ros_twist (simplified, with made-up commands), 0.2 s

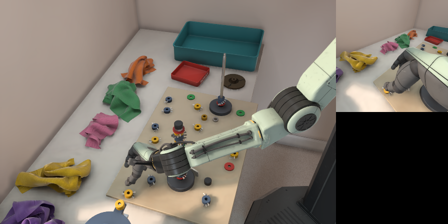R 705 -304 110, 50 -22 -84, -39 -92 0, 33, tips 19 20 149, 20 92 150, 8 53 90, -13 48 80. Camera 879 333 960, -34 -65 -68, -86 50 -5

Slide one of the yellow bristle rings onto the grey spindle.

twist: {linear: {x: 0.046, y: 0.091, z: -0.159}, angular: {x: -0.05, y: -0.14, z: 0.41}}
gripper: {position: 0.033}
thumb: {thumb_x: 0.000, thumb_y: 0.000, thumb_z: 0.000}
index: {index_x: 0.000, index_y: 0.000, index_z: 0.000}
middle: {middle_x: 0.000, middle_y: 0.000, middle_z: 0.000}
ring: {ring_x: 0.000, ring_y: 0.000, ring_z: 0.000}
